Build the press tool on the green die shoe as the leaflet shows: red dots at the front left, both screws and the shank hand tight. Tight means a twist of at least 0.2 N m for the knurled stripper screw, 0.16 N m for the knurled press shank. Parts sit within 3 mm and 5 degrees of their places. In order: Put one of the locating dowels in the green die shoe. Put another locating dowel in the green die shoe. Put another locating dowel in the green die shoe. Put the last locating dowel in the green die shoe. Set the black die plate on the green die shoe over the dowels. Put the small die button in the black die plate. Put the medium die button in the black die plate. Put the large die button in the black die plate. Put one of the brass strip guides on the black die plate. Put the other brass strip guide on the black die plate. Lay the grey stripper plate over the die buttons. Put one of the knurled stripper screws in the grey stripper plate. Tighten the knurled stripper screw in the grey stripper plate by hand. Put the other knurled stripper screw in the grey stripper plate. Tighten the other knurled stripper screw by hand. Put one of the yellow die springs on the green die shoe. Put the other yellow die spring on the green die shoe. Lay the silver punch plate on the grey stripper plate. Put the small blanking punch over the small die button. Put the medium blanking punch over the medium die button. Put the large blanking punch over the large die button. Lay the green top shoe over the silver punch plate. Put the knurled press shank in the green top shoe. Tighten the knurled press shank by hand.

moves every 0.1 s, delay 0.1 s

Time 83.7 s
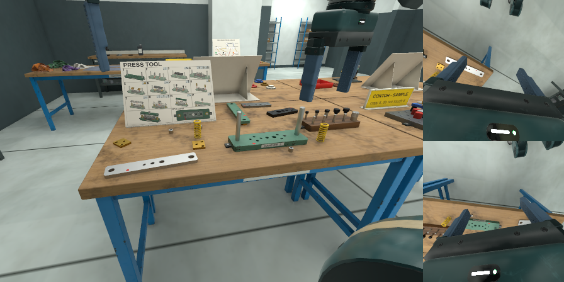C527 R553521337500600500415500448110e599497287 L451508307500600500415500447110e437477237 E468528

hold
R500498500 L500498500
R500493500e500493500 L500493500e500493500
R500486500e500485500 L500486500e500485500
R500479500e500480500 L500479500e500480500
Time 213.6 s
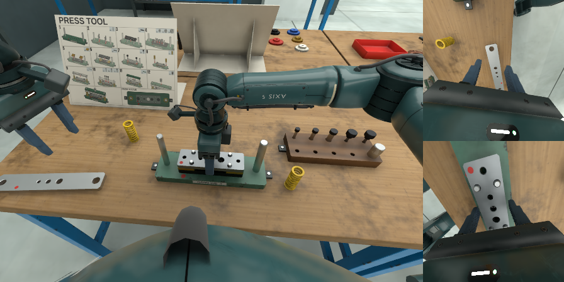C547 R500603326501600500511500599064e572540312 L424570314500600500460500408052e373510258 E495548

R500484500500500500479
R500469500
R501458500
R505452501500499500500e506472498
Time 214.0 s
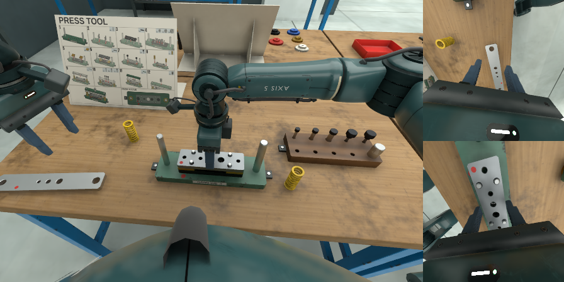C547 R500594326501600500511500599044e573534312 L424570314500600500460500408052e373510258 E495548

R513454502500497499500
R528466506500494499500
R542480510500491500500
R550494511500489500500
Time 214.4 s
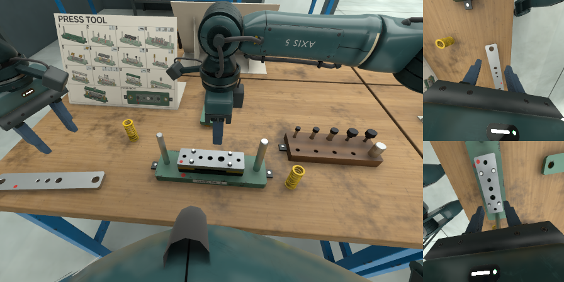C547 R509576328501600500505500600043e583525309 L424569314500600500460500408052e373510258 E495548

R553502511500488500500
R553505512499488500500
R553504512500489499500
R553504512500489499500
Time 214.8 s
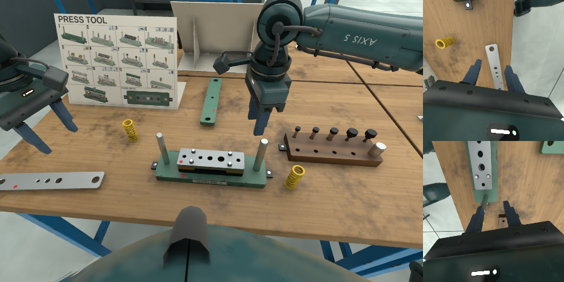C547 R531576332500600499487501599043e600528299 L424569314500600500460500408052e373510258 E495548

R553505512500488500500e531503475
R554505512500488500500e530501473
R554504512500488499500
R553504512500488499500
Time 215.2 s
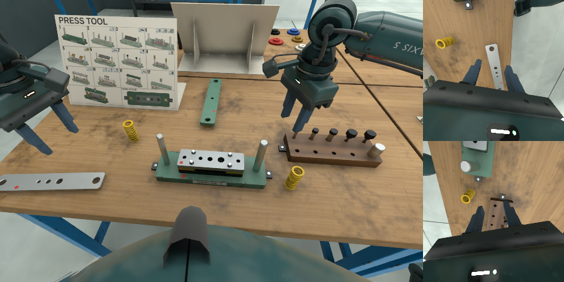C547 R555579337500600500470500595043e613530288 L424570314500600500460500408052e373510258 E495548

R552504512500488500500
R553504512500489500500
R553504512500489500500
R552504511500488499500
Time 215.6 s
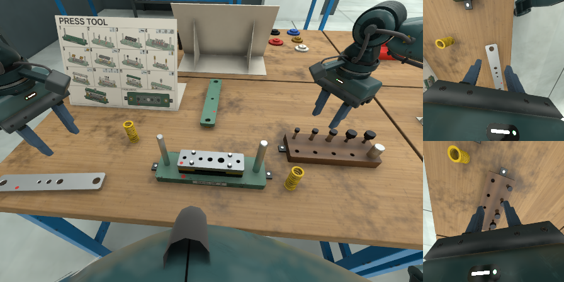C547 R578581341499600499454500589043e619532279 L424570314500600500460500408052e373510258 E495548

R552505511500488499500
R546506510500490500500
R537510508500492500500
R522520505501495499500
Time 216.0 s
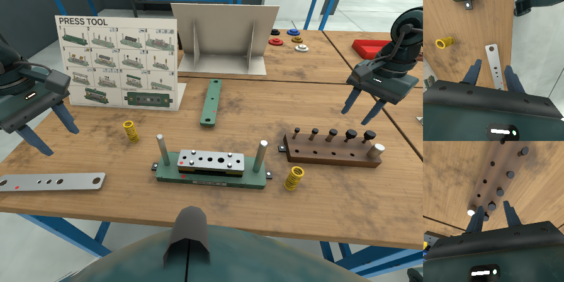C547 R599583345499600499441500581043e622533275 L424570314500600500460500408052e373510258 E495548

R510529503500497499500
R504526501
R501519500
R500510500
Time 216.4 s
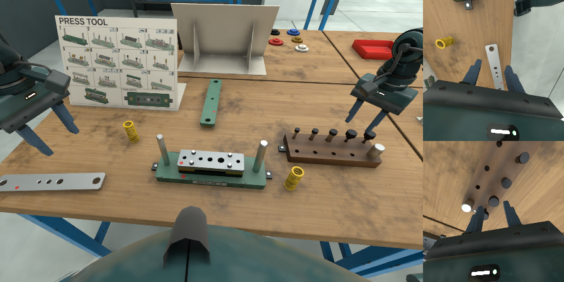C547 R604594346500600499437501578043e622536274 L424570314500600500460500408052e373510258 E495548

hold
hold
hold
hold
R500506500501500500500
